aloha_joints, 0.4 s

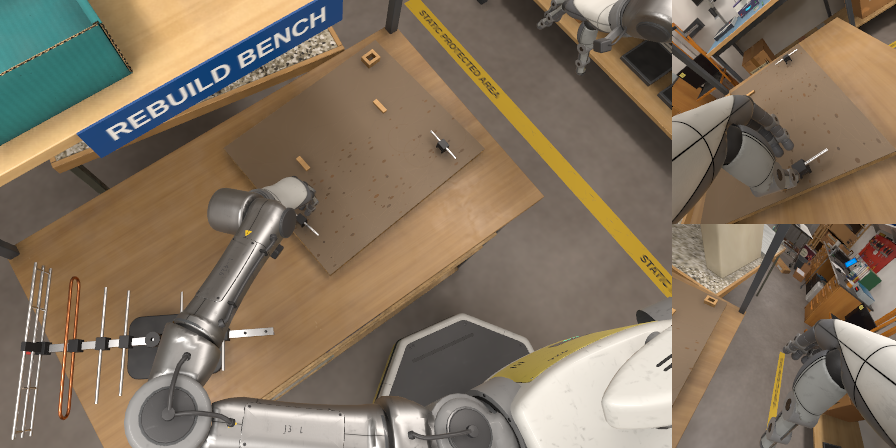R joints 69 74 -39 100 -106 86 -141, 633 -297 275, 0 0 -100, 100 0 0, 104, tips 9 -10 133, 25 112 135, 7 113 135, -11 113 131. L joints 84 85 -90 117 117 -40 -32, 570 297 98, -1 0 -100, -38 92 1, 25, tips 15 -30 134, 25 -71 136, 6 -71 135, -11 -43 71. Torso joints 610. Base. Camera 231 357 1098, 28 -12 -95, -39 -92 0
[1.460, 1.487, -1.572, 2.043, 2.036, -0.694, -0.556, 0.24, 0.015, -0.030, 0.134, 0.025, -0.071, 0.136, 0.006, -0.071, 0.135, -0.011, -0.043, 0.071, 1.211, 1.285, -0.672, 1.737, -1.857, 1.495, -2.463, 1.00, 0.009, -0.010, 0.133, 0.025, 0.112, 0.135, 0.007, 0.113, 0.135, -0.011, 0.113, 0.131, 0.610, 0.000, 0.000, 0.000]

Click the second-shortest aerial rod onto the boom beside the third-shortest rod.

[1.465, 1.466, -1.598, 2.058, 1.953, -0.644, -0.460, 0.24, 0.015, -0.030, 0.134, 0.025, -0.072, 0.136, 0.006, -0.071, 0.135, -0.011, -0.043, 0.071, 1.210, 1.286, -0.672, 1.738, -1.856, 1.495, -2.463, 1.00, 0.009, -0.010, 0.133, 0.025, 0.112, 0.135, 0.007, 0.113, 0.135, -0.011, 0.113, 0.131, 0.610, 0.000, 0.000, 0.000]
